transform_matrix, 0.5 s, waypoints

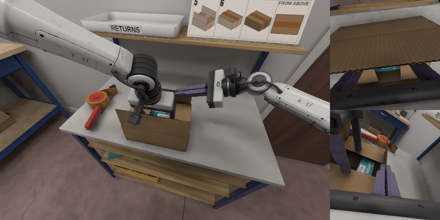R 560 -32 976, 30 87 -40, 93 -16 34, 3. L 480 51 914, 34 -5 -94, 15 99 0, 108. Base. Head 3 46. Camera 151 4 1295, 70 4 -72, 5 -100 0
right matrix: -0.236 0.926 0.296 0.560 0.468 -0.159 0.869 -0.032 0.852 0.344 -0.396 0.976; gripper: 0.003
left matrix: -0.927 0.154 0.341 0.480 0.145 0.988 -0.049 0.051 -0.345 0.004 -0.939 0.914; gripper: 0.108
base: 0.000 0.000 0.000
head: 0.051 0.798

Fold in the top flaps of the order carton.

right matrix: -0.430 0.819 0.379 0.542 0.498 -0.135 0.857 -0.028 0.753 0.558 -0.350 0.967; gripper: 0.000
left matrix: -0.927 0.152 0.342 0.481 0.144 0.988 -0.050 0.050 -0.345 0.003 -0.938 0.912
